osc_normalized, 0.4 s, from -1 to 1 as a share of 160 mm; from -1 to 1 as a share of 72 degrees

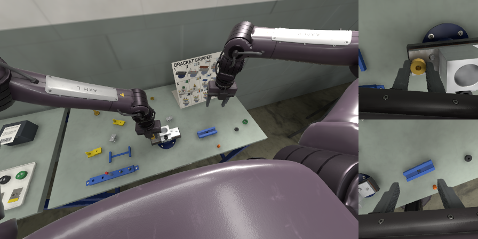R 430 -302 232, 0 0 -100, -34 -94 0, 65. L 421 32 94, 0 0 -100, -19 -98 0, 26. Base. Camera 122 -23 678, 52 -16 -84, -30 -96 0

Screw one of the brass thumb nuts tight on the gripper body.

[0.001, 0.002, 0.000, 0.000, 0.000, 0.000, -0.18, -0.001, 0.001, -0.002, 0.000, -0.001, -0.660, 0.99, 0.000, 0.000, 0.000]
